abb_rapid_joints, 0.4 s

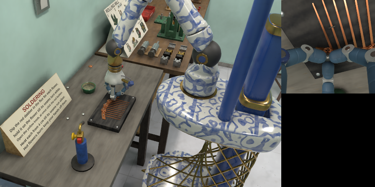R joints 12 35 27 126 -34 27 2, 417 71 33, -1 0 -100, 77 64 -1, 6, tips 0 -12 132, 10 5 132, -9 5 131. Torso joints 541. Base. Camera 59 994 821, 20 -77 -61, -95 -30 6
MoveAbsJ [12.3,34.9,27.0,125.6,-33.9,27.3,1.8], vmax, fine, tool0;
g_MoveTo 6.2;
Set_thumb [0.0,-12.0,131.7];
Set_index [9.5,5.3,132.2];
Set_middle [-9.1,5.2,131.4];
Set_torso [541.4];
Set_base [0.0,0.0,0.0];

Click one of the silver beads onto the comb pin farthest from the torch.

MoveAbsJ [12.4,34.7,27.2,125.6,-33.7,27.5,1.7], vmax, fine, tool0;
g_MoveTo 13.1;
Set_thumb [0.0,-16.1,131.4];
Set_index [12.0,6.4,132.2];
Set_middle [-12.4,7.1,130.9];
Set_base [-0.1,0.0,0.0];
